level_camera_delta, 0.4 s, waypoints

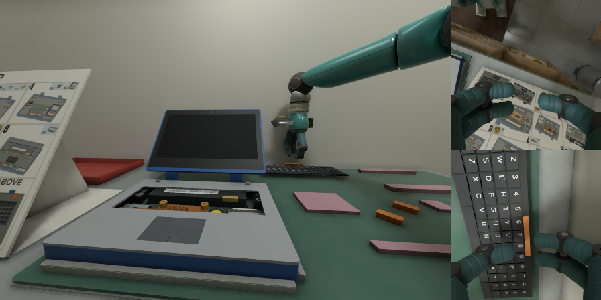R 235 117 498, 0 100 0, 8 0 100, 20, tips 0 -20 129, 12 17 130, -12 17 130. L -400 -85 84, -1 100 0, -97 -1 -25, 24, tips 0 22 129, 12 -20 131, -12 -20 130. Base. Camera 166, 0 18 98, 100 0 0

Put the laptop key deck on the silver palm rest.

R501530502500500499498t500502500i500500501m500501500 L500500500500500500499t500501500i500500500m500500500 B500500500
